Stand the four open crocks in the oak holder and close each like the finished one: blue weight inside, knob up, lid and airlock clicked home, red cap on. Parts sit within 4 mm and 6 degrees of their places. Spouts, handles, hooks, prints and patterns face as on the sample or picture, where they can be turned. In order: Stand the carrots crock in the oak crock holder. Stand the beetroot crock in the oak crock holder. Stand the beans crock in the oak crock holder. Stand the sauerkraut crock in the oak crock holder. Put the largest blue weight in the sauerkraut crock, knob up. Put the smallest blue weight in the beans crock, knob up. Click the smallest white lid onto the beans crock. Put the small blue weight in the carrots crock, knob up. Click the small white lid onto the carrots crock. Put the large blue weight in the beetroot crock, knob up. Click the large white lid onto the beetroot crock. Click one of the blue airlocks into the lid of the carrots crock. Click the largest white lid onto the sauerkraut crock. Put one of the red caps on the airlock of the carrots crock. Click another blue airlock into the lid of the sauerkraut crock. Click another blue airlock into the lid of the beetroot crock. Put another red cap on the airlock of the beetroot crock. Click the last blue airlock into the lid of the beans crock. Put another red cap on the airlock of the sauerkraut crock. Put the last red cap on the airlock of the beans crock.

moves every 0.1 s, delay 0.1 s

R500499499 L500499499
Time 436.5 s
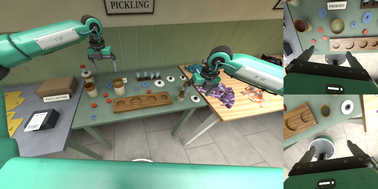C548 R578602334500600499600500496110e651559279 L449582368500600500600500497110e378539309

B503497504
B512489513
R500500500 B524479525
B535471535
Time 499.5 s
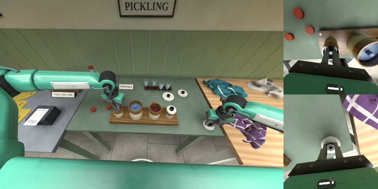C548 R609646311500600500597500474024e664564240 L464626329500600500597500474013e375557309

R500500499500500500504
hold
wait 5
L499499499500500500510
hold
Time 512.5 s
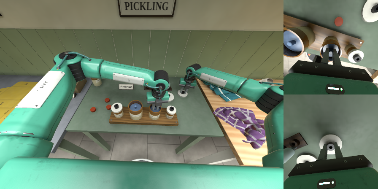C548 R587646379500600500597500474023e633572300 L523623327500600500600500508013e431555332

hold
hold
L499500499500500500510
L499500499500500500509
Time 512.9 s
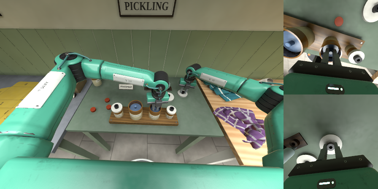C548 R587646379500600500597500474023e633572300 L523624327500600500600500508023e431555332

hold
hold
L499496499
L499490499
R500496499 L499481502
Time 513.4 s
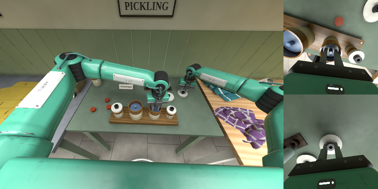C548 R587646379500600500597500474023e633572300 L523622327500600500600500508022e431555332

R500491499 L498471508
R497478498 L495474521500501500500
R492463494 L493488537500503500500
R483459486 L491502548500504500524
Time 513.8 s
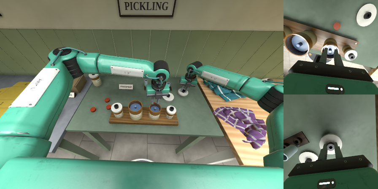C548 R586637378500600500597500474023e634568299 L521614336500600500600500506022e429551332

R472465477 L491507553500504500500
R464471470 L491508554501504500500
R461473467 L491508554501504500500
R460473466 L491508553501503500500
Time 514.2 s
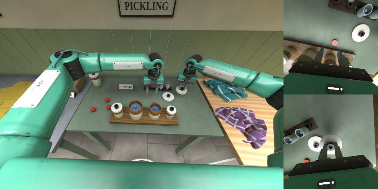C548 R573624367500600500597500474023e636563298 L518617359500600499600500500046e429554332

R460473466 L491507554501503499500
R460475466 L491508554501504499500
R459476466e489489511 L491508555501504500500
R458483465e486491513 L492509552501504500500
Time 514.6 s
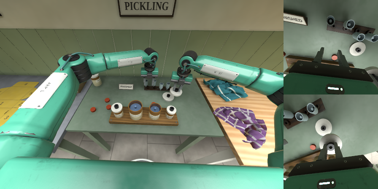C548 R556613353500600500597500474023e633559301 L514621383500600499600500495046e436558333

R457490464e483494515 L492511550501504500500
R456497463e480500517 L494511539
R456499464e476502519 L496507523
R456502464e473504520 L498504509501501500500
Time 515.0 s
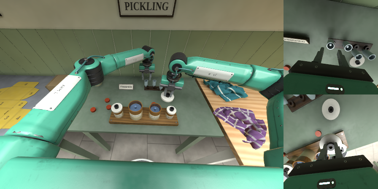C548 R537611337500600500597500474023e625558307 L511625400500600499600500492046e448562332

R458505465e472504519
R467508472
R480506483 L500498499501500500500
R491504492
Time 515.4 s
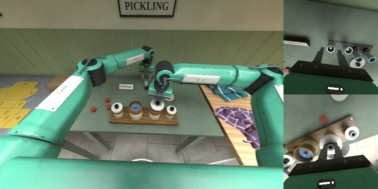C548 R524614326500600500597500474023e615559314 L512625401500600500600500491046e449562332

R497501497
L499499498
hold
hold
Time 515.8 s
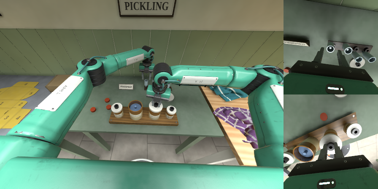C548 R523614326500600500597500474023e615559314 L512625401500600500600500491046e448562332

R499501499 L499506498
R499503499 L499514498
R499505499 L499519498
R500505499 L499519499
